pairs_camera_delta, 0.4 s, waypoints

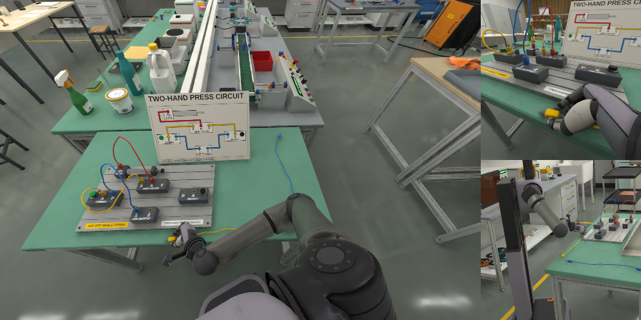R -230 268 625, -72 46 53, -5 -78 62, 7, tips 12 21 104, 14 46 106, 5 36 62, -8 34 56. Base. Camera 668, 0 -62 -79

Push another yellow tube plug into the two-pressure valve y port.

position x=+0 y=+1 z=+2 rotation rx=-0.2 ry=+0.1 rz=+0.0 grip=-7 thumb thumb_x=+1 thumb_y=+13 thumb_z=-3 index index_x=+2 index_y=-11 index_z=-4 middle middle_x=+0 middle_y=+0 middle_z=-3 ring ring_x=+0 ring_y=+0 ring_z=-3 | base forward=+0 left=+0 turn_left=+0.0
